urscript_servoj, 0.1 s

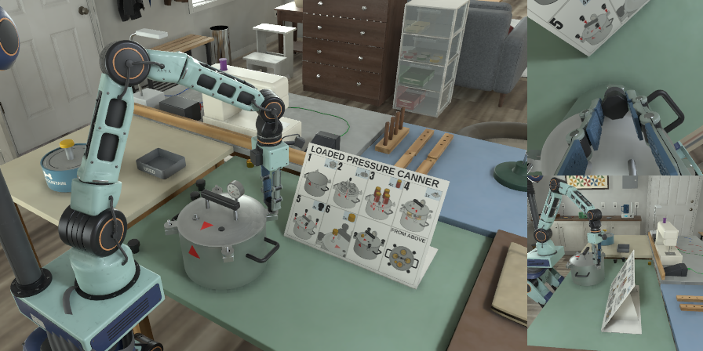R joints -7 24 -37 103 17 58 170, 460 -179 958, 0 0 -100, -44 -90 0, 34. Torso joints 299. Base. Camera -410 -775 1692, 69 49 -53, 56 -83 -4
servoj([-0.1282, 0.4125, -0.6533, 1.8050, 0.2906, 1.0207, 2.9617])
rq_move(193)
set_torso([0.299])
set_base([0.000, 0.000, 0.0000])

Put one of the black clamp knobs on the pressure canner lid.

servoj([-0.3240, 0.5051, -0.9274, 1.7999, 0.4576, 1.0684, 3.0204])
rq_move(211)
set_base([0.000, 0.000, 0.0001])
